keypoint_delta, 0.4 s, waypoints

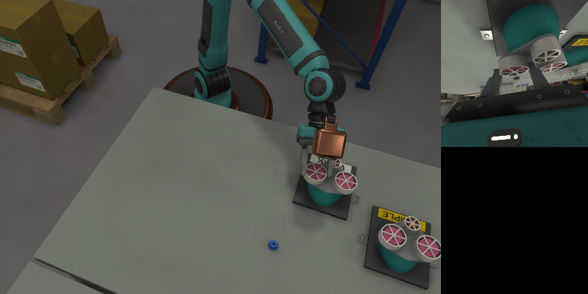R 258 797 510, -4 75 -66, 100 0 -6, 56. Camera 884, 0 80 59, 100 0 0

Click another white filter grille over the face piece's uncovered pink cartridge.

R501492501484500501514501499
